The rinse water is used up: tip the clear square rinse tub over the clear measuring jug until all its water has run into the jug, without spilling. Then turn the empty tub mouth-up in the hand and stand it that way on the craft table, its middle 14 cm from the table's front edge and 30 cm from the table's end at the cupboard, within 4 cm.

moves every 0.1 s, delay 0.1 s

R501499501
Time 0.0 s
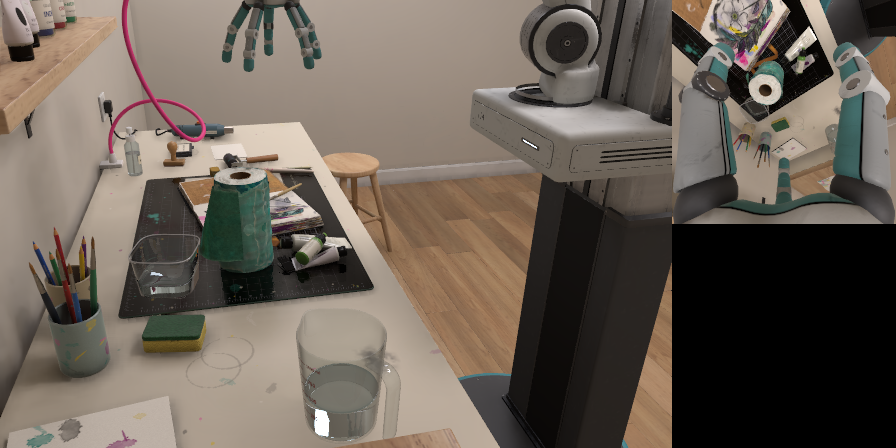C524 R470541533500600500521500402158t500410647i585472647m553573647r447573647l415472647e566448521

R498501497500499500500
R492505492500497500500
R482511484500494500500
R473516475500491500500
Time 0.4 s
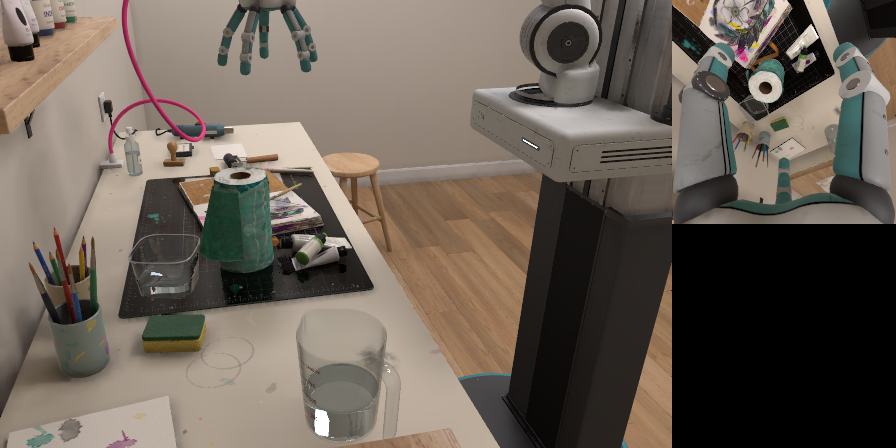C524 R467543530500600500524500403158t500410647i585472647m553573647r447573647l415472647e564449521

R467521469500489500500
R465522467500488501500
R465521467499488501500
R465521467499488501500
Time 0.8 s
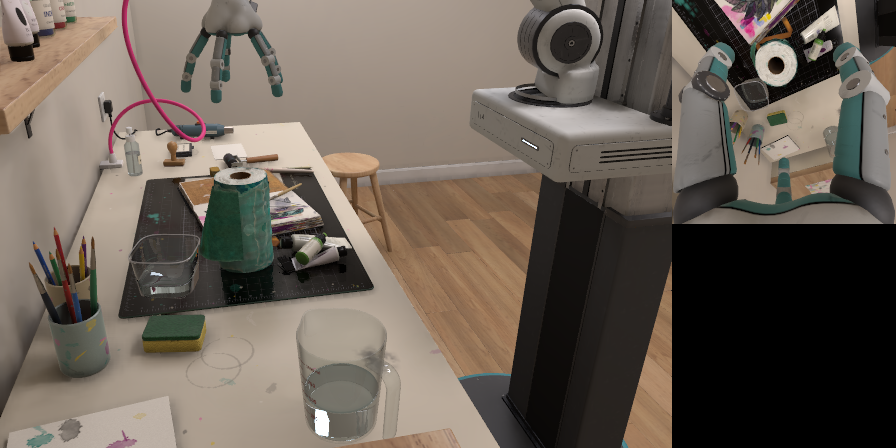C524 R452552516501600501540500409158t500410647i585472647m553573647r447573647l415472647e550456518

R464522467500488501500
R464522467500488501500
R465521468499488501500
R466520469499488501500
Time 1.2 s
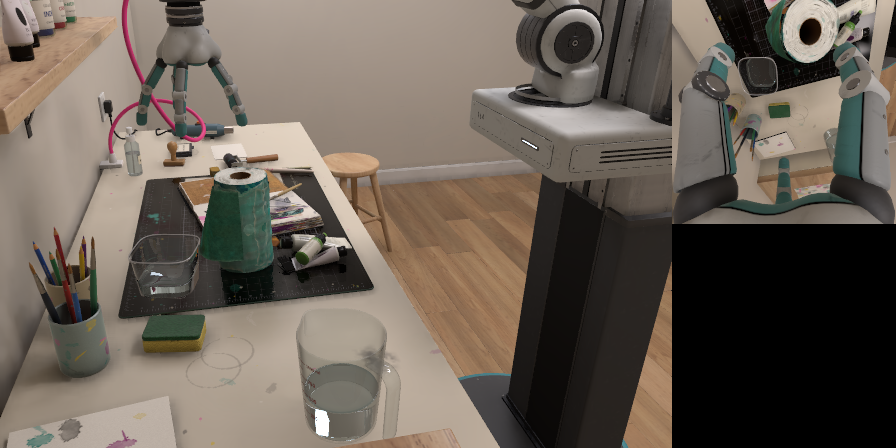C524 R435562501500600500557500418158t500410647i585472647m553573647r447573647l415472647e534468512

R473516475500490501500
R482511482500494501500
R490505491499497501500
hold
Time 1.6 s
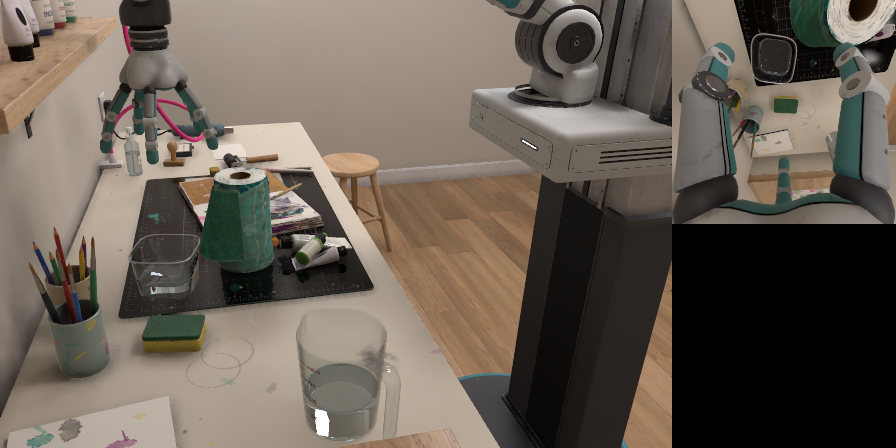C524 R424569491500600500567500425158t500410647i585472647m553573647r447573647l415472647e523482507

hold
R501499501500500500500
R501499501
hold
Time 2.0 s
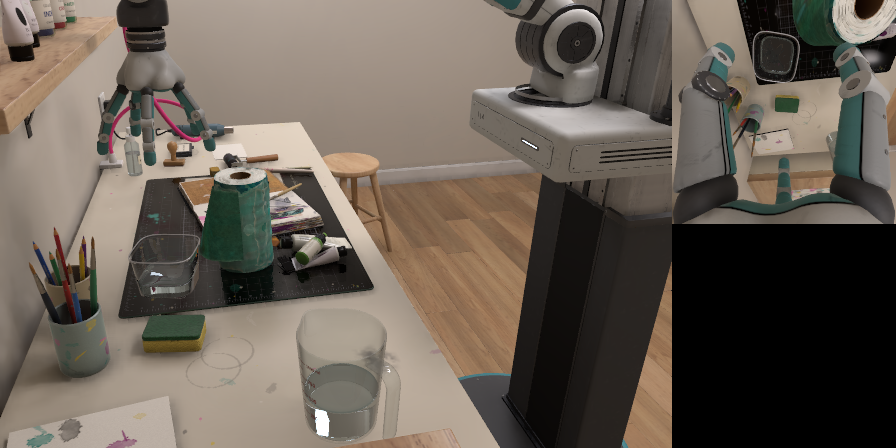C524 R424569491500600500567500426158t500410647i585472647m553573647r447573647l415472647e522483506

R501501501
R501505501e499508500
R501511501e499514500
R501516501e499519500
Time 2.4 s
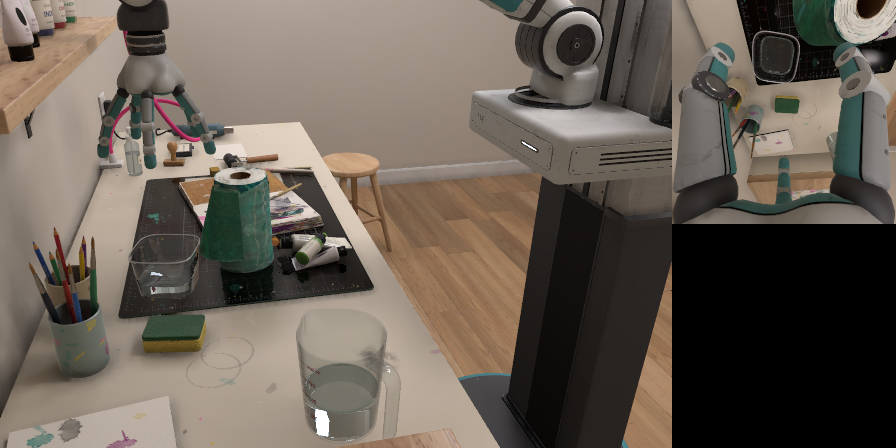C524 R424571491500600500567500426158t500410647i585472647m553573647r447573647l415472647e522484506

R501521501e499521500
R501523501e499522500
R501520501e499521500
R501518501e499521500
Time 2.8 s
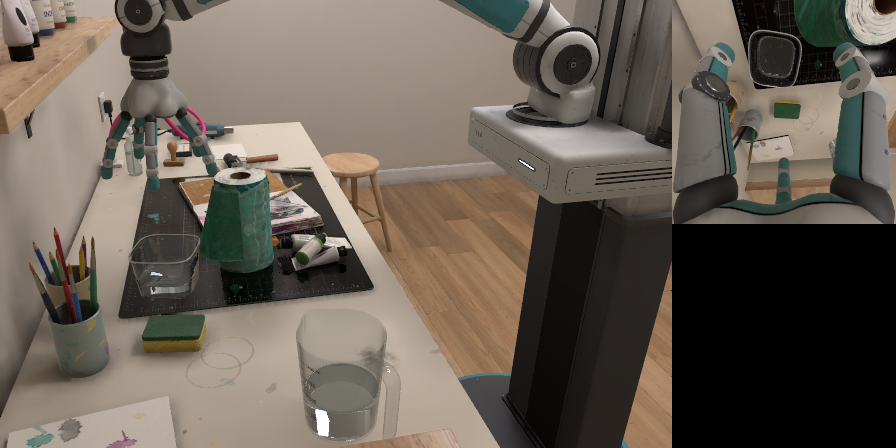C524 R424581491500600500567500426158t500410647i585472647m553573647r447573647l415472647e522493506

R501518501e499521500
R501518501e499521500
R501517501e500520500
R501518501e499520500
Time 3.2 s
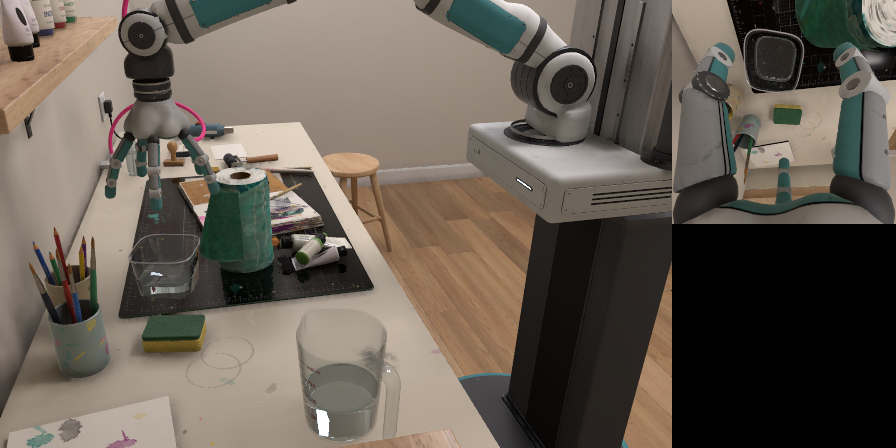C524 R424590491500600500567500426158t500410647i585472647m553573647r447573647l415472647e522501506

R501516501e499519500
R501515501e500519500
R501516501e500520500
R501518501e499521500
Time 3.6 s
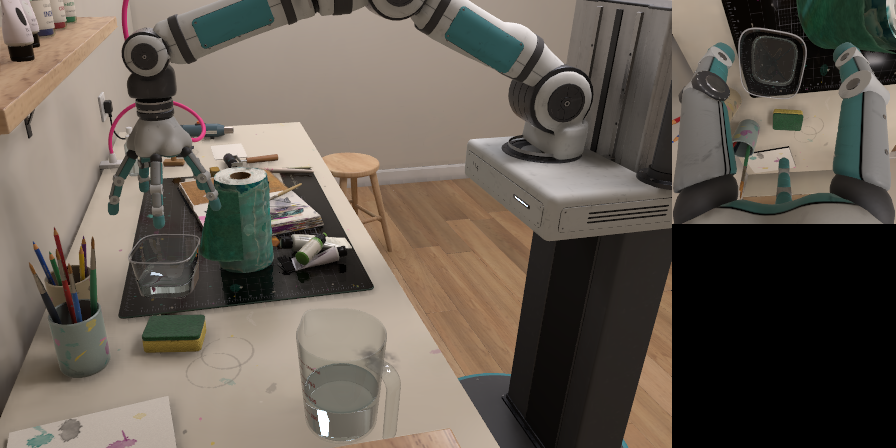C524 R424597491500600500567500426158t500410647i585472647m553573647r447573647l415472647e522509506

R501518501e499521500
R501519501e499521500
R501518501e499521500
R501518501e499521500
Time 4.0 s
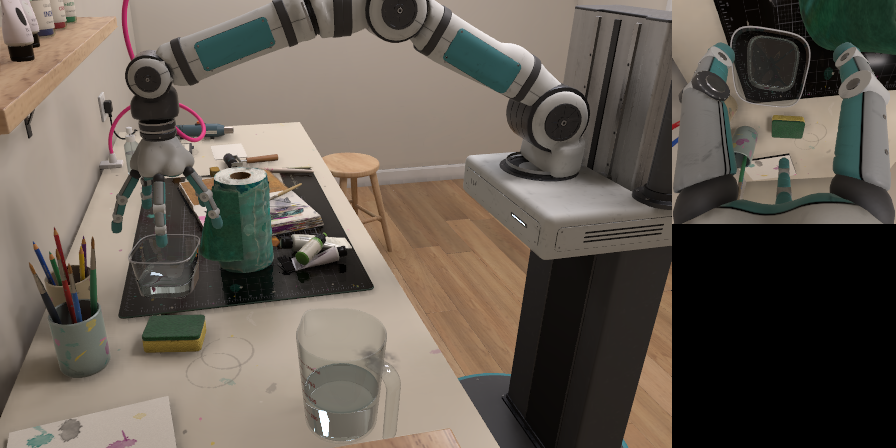C524 R424606491500600500567500426158t500410647i585472647m553573647r447573647l415472647e522518506

R501517500e499521500
R501514500e500520500
R501508501e500516500
hold
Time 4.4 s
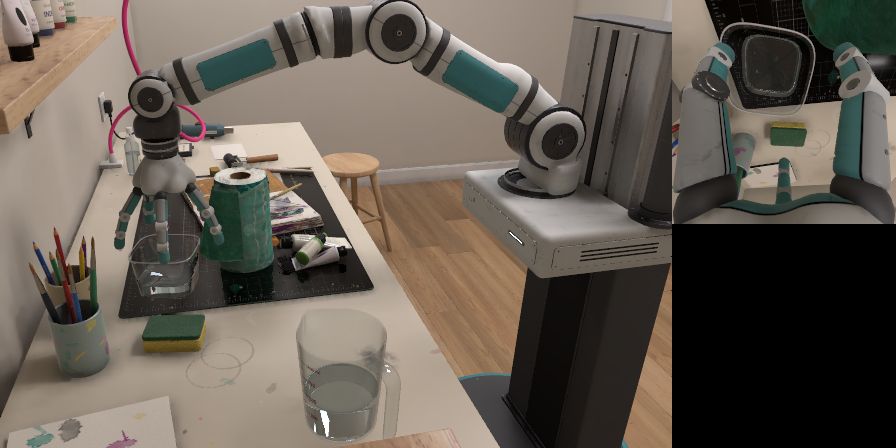C524 R424613491500600500567500426158t500410647i585472647m553573647r447573647l415472647e522526506

hold
hold
hold
hold
R498503504
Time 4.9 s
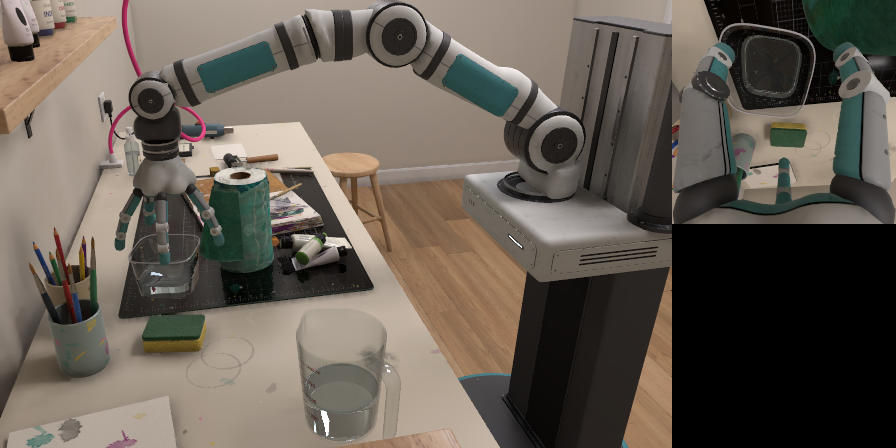C524 R424613491500600500567500426158t500410647i585472647m553573647r447573647l415472647e522528506

R494506509
R489511516
R485515520
R487520518
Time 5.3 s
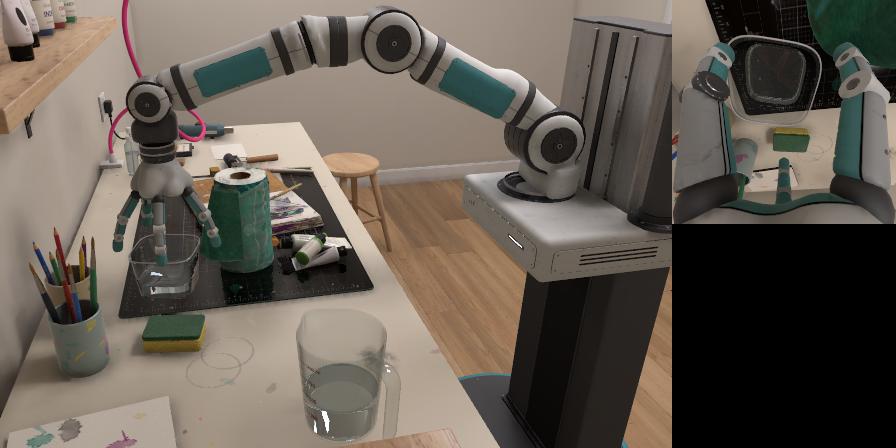C524 R421616494500600500567500426158t500410647i585472647m553573647r447573647l415472647e520531508

R491521513
R495520507
R499519504
R501516501
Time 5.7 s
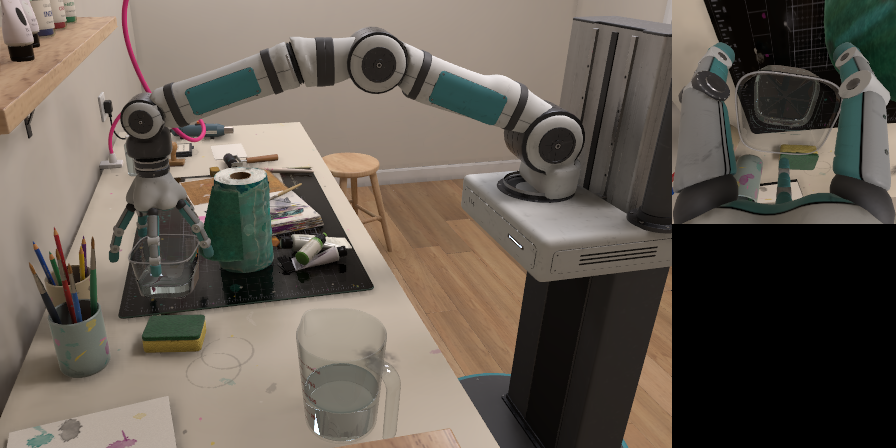C524 R416625500500600500567500426158t500410647i585472647m553573647r447573647l415472647e515540510

R501512501
R501506500
hold
hold
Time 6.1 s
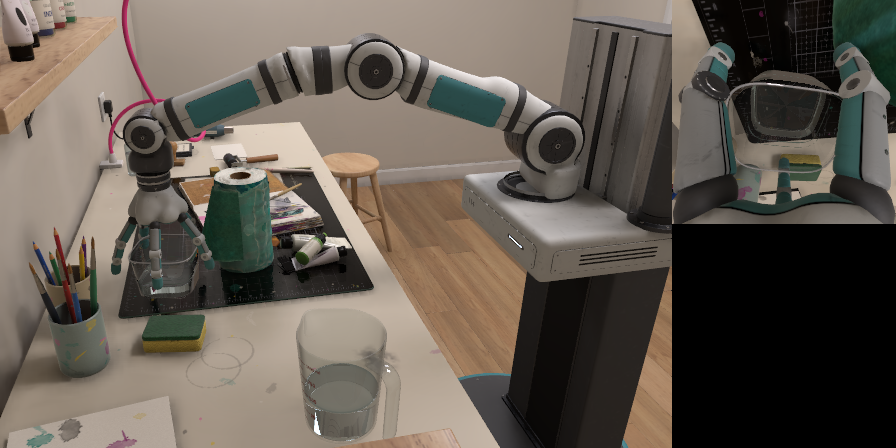C524 R416631500500600500567500426158t500410647i585472647m553573647r447573647l415472647e514542510

R501499501
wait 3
R501498501
hold
hold
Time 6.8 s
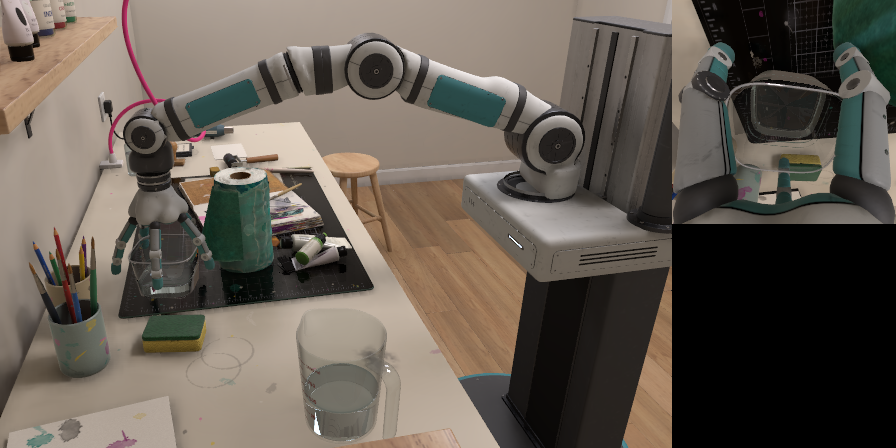C524 R416631500500600500567500426158t500410647i585472647m553573647r447573647l415472647e515542510

hold
Rt500503500i497501500m498497500r502497500l503501500
Rt500505500i495502500m497496500r503496500l505502500
hold
Rt500504500i496501500m498497500r502497500l504501500
Rt500503500i496501500m498497500r502497500l504501500
Rt500503500i496501500m497496500r503496500l504501500
Rt500503500i496501500l504501500
Rt500503500i496501500m498497500r502497500l504501500
Rt500503500i496501500m498497500r502497500l504501500
Rt500503500i497501500m498497500r502497500l504501500
Rt500503500i496501500m498497500r502497500l504501500
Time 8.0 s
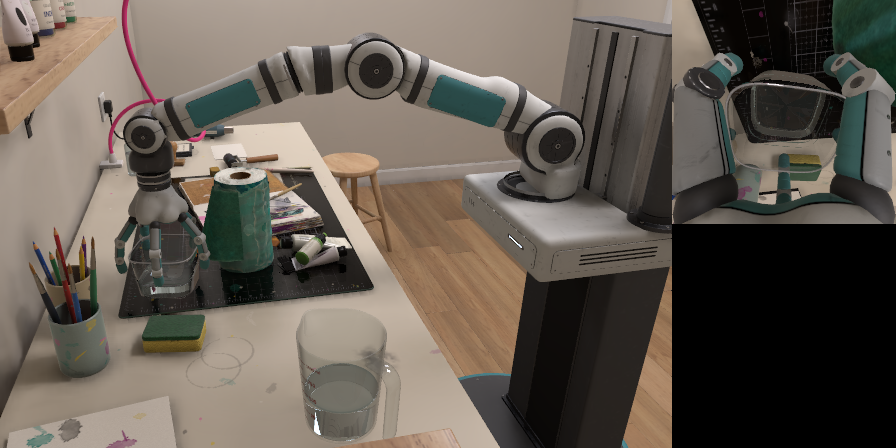C524 R416631501500600500567500426140t500421647i573476647m546563647r454563647l427476647e515542510

Rt500503500i496501500m498497500r502497500l504501500
Rt500503500i496501500m498497500r502497500l504502500
Rt500503500i496502500m498497500r502497500l504502500
Rt500503500i496502500m498497500r502497500l504502500
Rt500503500i496502500m498497500r502497500l504501500
Rt500503500i496501500m498497500r503497500l504501500
Rt500504500i496501500m497497500r503497500l504501500
Rt500504500i496501500m497497500r503496500l504501500
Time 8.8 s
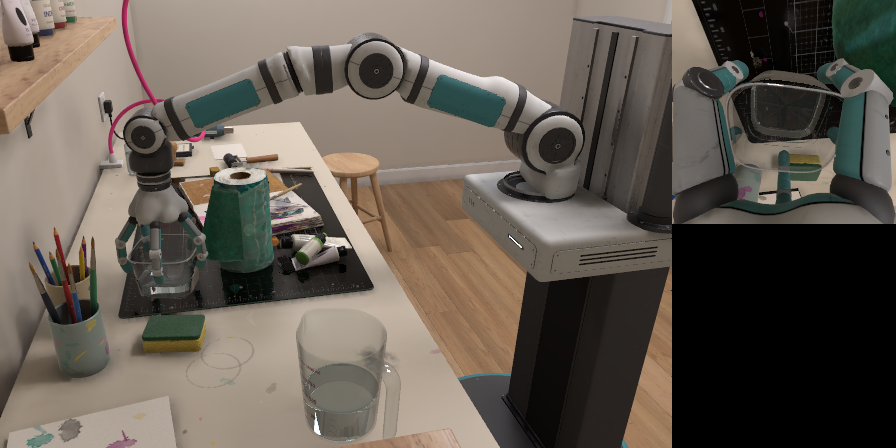C524 R416631501500600500567500426126t500428647i565479647m541557647r459557647l435479647e515542510

Rt500504500i496501500m497496500r502496500l504501500
Rt500503500i496501500m498496500r502496500l504501500
Rt500503500i496502500m498496500r499500500l504502500
R501499501t500504500i501500500m501501500r500501500l504502500
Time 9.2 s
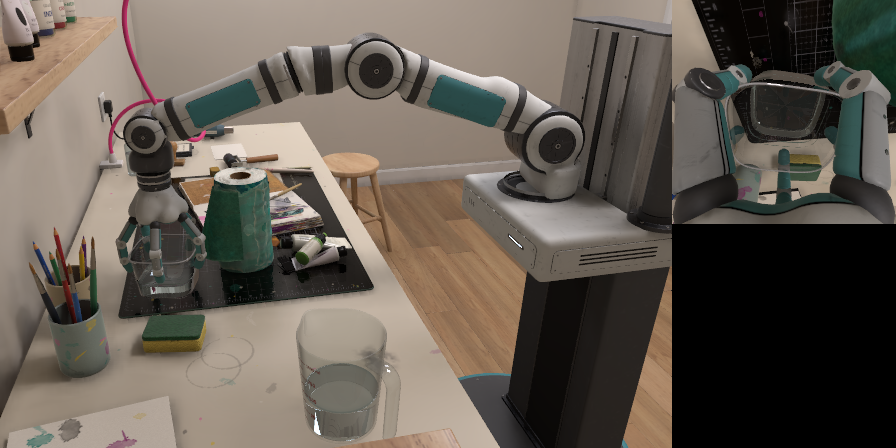C524 R416631500500600500567500426118t500432647i562480647m539554647r461554647l439480647e515542510

Rt500502500i496502500m497497500r503496500
Rt500505500i490503500m494491500r508490500l510503500
Rt500509500i484505499m489485499r511485499l515504499
hold
